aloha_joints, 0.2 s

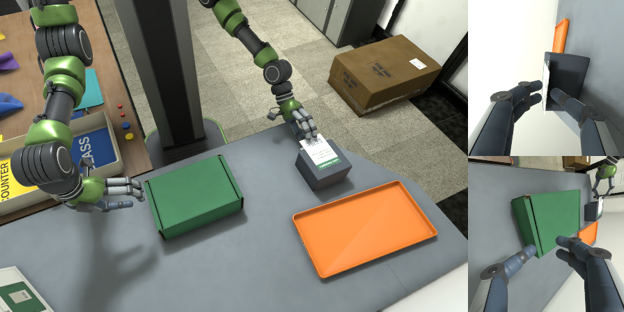R joints 8 24 73 2 -98 -96, 614 -192 152, 1 67 -74, 2 74 67, 30, tips 0 -24 146, 12 23 146, -12 23 146. L joints 23 -14 85 26 -29 -35, 537 343 76, 99 10 -7, -7 -1 -100, 12, tips 0 16 145, 12 -14 147, -12 -13 147. Torso joints 792. Base. Camera 992 -57 821, -52 18 -84, 32 95 0
[0.397, -0.241, 1.477, 0.453, -0.497, -0.612, 0.09, 0.000, 0.016, 0.145, 0.012, -0.014, 0.147, -0.012, -0.013, 0.147, 0.131, 0.427, 1.274, 0.043, -1.707, -1.675, 0.24, 0.000, -0.024, 0.146, 0.012, 0.023, 0.146, -0.012, 0.023, 0.146, 0.792, 0.000, 0.000, 0.000]

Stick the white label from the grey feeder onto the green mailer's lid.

[0.396, -0.234, 1.471, 0.451, -0.499, -0.611, 0.02, 0.000, 0.011, 0.146, 0.012, -0.008, 0.147, -0.012, -0.007, 0.147, 0.132, 0.456, 1.235, 0.036, -1.694, -1.691, 0.24, 0.000, -0.024, 0.146, 0.012, 0.024, 0.147, -0.012, 0.023, 0.146, 0.792, 0.000, 0.000, 0.000]
